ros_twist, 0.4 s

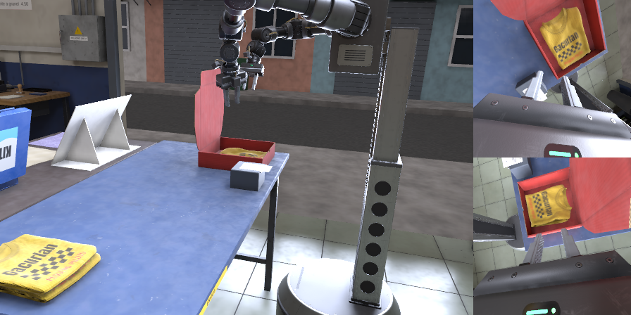R 535 -188 1124, -2 53 -85, 100 3 0, 36. L 495 184 1104, 2 -29 -96, -63 -75 21, 36. Base. Camera 11 1652 1331, 28 -92 -28, -95 -31 4

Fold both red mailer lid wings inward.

right_twist: {linear: {x: 0.054, y: -0.023, z: 0.046}, angular: {x: 0.05, y: 0.02, z: 0.00}}
right_gripper: {position: 0.036}
left_twist: {linear: {x: 0.038, y: 0.024, z: 0.047}, angular: {x: -0.19, y: -0.26, z: -0.54}}
left_gripper: {position: 0.036}
cmd_vel: {linear: {x: 0.000, y: 0.000}, angular: {z: 0.000}}
